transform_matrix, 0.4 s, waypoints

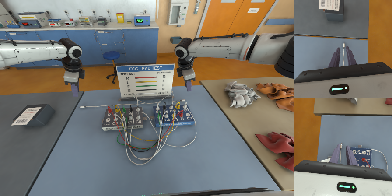R 594 -292 154, 11 -40 -91, -99 5 -14, 24. L 596 369 156, 5 39 -92, 98 18 13, 24. Base. Head -4 46. Camera 151 -6 536, 70 -5 -72, -7 -100 0
right matrix: -0.104 -0.988 0.110 0.594 -0.917 0.052 -0.395 -0.292 0.385 -0.142 -0.912 0.154; gripper: 0.024
left matrix: -0.215 0.976 0.045 0.596 0.901 0.180 0.394 0.369 0.376 0.125 -0.918 0.156; gripper: 0.024
base: 0.000 0.000 0.000
head: -0.074 0.799

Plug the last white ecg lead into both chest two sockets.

right matrix: 0.119 -0.988 0.099 0.621 -0.753 -0.155 -0.639 -0.300 0.647 0.002 -0.763 0.052
left matrix: -0.006 1.000 -0.005 0.613 0.768 0.008 0.641 0.399 0.641 0.000 -0.768 0.052
